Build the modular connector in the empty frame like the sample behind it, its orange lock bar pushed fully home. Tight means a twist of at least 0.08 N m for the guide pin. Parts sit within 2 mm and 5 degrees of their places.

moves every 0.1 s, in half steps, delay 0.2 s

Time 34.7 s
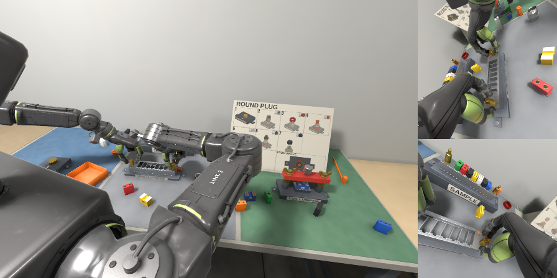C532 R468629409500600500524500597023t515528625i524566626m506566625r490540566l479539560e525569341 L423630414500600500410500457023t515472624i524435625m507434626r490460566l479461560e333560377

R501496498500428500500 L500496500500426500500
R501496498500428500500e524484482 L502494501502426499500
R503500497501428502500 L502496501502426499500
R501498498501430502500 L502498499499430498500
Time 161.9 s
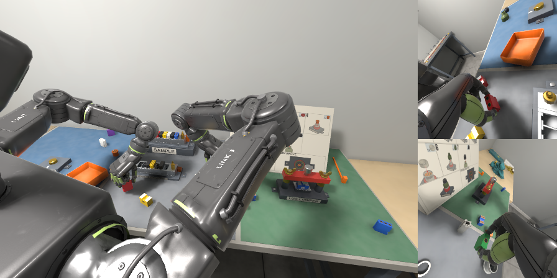C532 R503611387500600500600500501020t515522625i515568625m506545563r490542556l478542551e528540333 L425628387500600500578500563019t515478624i516431626m506456568r490460560l479460555e379560393

R381494543500428500500e444494530 L451450557500436500500m500500497r500499497l500499498
R384496544502426501500e449500526 L438466557500430500500
R384498544501424502500e453506525 L427480548500428500500t501487497m500499497l500499498
R383502542501424502500e453510525 L418488538500428500500r500499499
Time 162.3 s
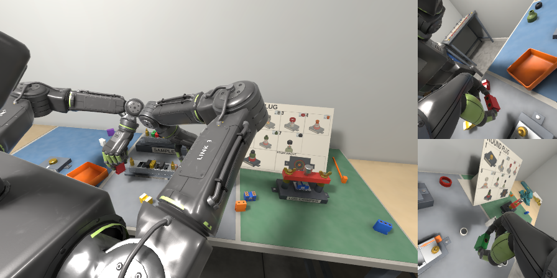C532 R477610397500600500585500553020t515522624i514568625m506545563r490543556l478542551e515538340 L413619399500600499538501593019t515478625i515432626m506456565r490459558l478459552e364556391

R383506542501426502500e453516525 L411494530500428500500
R387510541501430502500e461540529 L409496524500432500500
R391514540502434501500e471576534 L406496523501434502500r499499499
R403518538502444501500e474592531 L412494521501444502500
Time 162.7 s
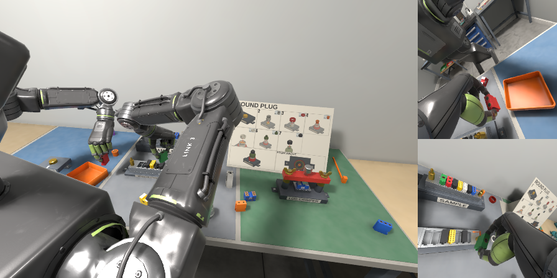C532 R451612407501600499544500590020t515522624i514568625m506545563r490543555l478542551e505543346 L393618406500600499485501599019t515478624i515432626m507455563r490458557l478458551e343558383

R420522533501458502500e468586525 L424494519502456501500
R441522525501470502500e466572519 L440494516502468499500
R459520517502480501500e473562513 L456492514500480500500
R477516507502490501500e485538505 L474492510501490502500
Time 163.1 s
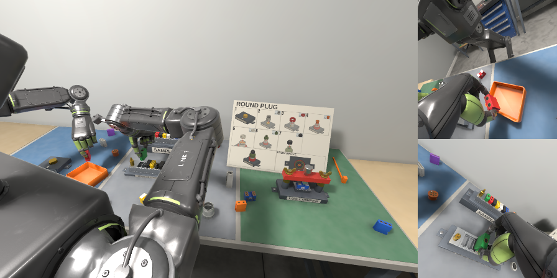C532 R435617414501600500517500599020t515522624i514568625m506545563r490543555l478542551e498560351 L378617411500600500457500590019t515478624i515432626m507455563r490458556l478458551e330560374

R494508500501496502500e492518502 L490496503501496502500
hold
hold
R501500498
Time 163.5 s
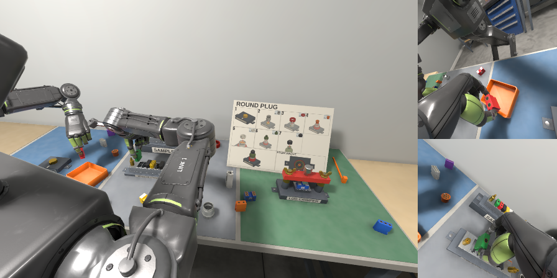C532 R432619415500600500512500599020t515522624i514568625m506545563r490543555l478542551e496565352 L374616412500600500452500588019t515478624i515432626m507455563r490458556l478458551e328560373

hold
hold
R503498497 L503496497
L505496496
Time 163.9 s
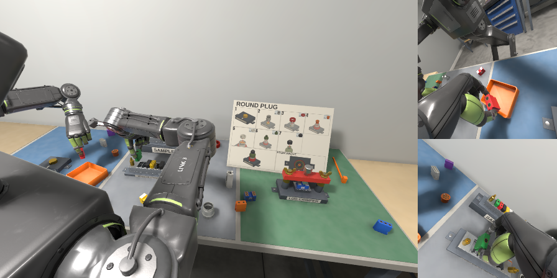C532 R432619415500600500512500599020t515522624i514568625m506545563r490543555l478542551e496565352 L374617412500600500452500588019t515478624i515432626m507455563r490458556l478458551e328560373

hold
hold
hold
R503508497
